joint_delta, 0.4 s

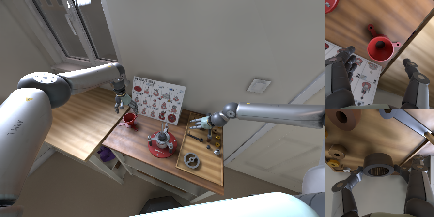R joints 92 64 -120 111 -41 -31 45, 560 -353 64, 48 -5 -87, 13 99 1, 67, tips 0 -46 145, 23 84 143, 0 39 147, -23 79 145. L joints 99 11 -122 51 -70 25 40, 687 168 145, 1 0 -100, 4 100 0, 113, tips 0 66 145, 23 -65 147, 0 -65 147, -23 -65 147. Torso joints 830. Base. Camera 138 -13 699, 70 -9 -71, -13 -99 0

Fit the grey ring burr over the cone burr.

R617526552582331558580485t500524496i500504497m500466491r500498501 L499500500499501500500501t500500500i500500500m500499500r500500500 B500500500
